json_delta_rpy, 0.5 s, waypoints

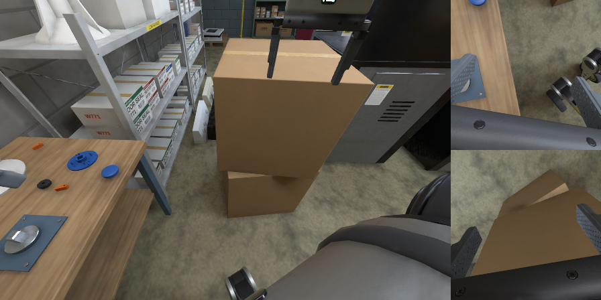R 339 -319 392, 0 0 -100, 68 73 0, 110. L 424 215 314, 23 -30 -93, -79 -62 0, 110. Base. Camera 112 -37 515, 63 -32 -71, -45 -89 0

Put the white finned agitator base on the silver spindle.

{"right": {"position": {"x": 0.8, "y": -0.3, "z": 0.0}, "rotation": {"roll": 0.0, "pitch": 0.1, "yaw": 0.0}}, "left": {"position": {"x": 0.6, "y": 0.0, "z": -0.4}, "rotation": {"roll": 0.0, "pitch": 0.1, "yaw": 0.0}}, "base": {"forward": 137.8, "left": 0.0, "turn_left": -0.1}}
